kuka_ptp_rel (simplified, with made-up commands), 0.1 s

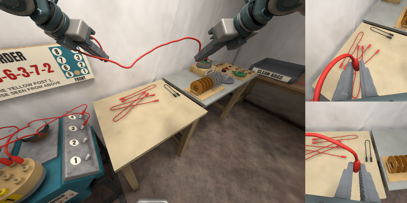R joints 134 53 -99 121 91 -69 52, 603 -209 427, 66 25 -71, 35 -94 -1, 14. L joints 149 50 -119 121 95 -57 51, 603 202 429, 66 -23 -71, -34 -94 -1, 14. Torso joints 658. Base. Head 0 40. Camera 145 -7 572, 76 0 -65, 0 -100 -1

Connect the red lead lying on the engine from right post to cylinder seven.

R: PTP_REL {A1 -0.12, A2 0.15, A3 -0.05, A4 -0.11, A5 -0.01, A6 0.10, A7 -0.23}
R: GRIP(0.0)
L: PTP_REL {A1 -0.12, A2 -0.26, A3 0.00, A4 -0.14, A5 -0.02, A6 0.06, A7 0.08}
L: GRIP(0.2)
SET_base({forward -14.2, left 14.7, turn_left 2.06})
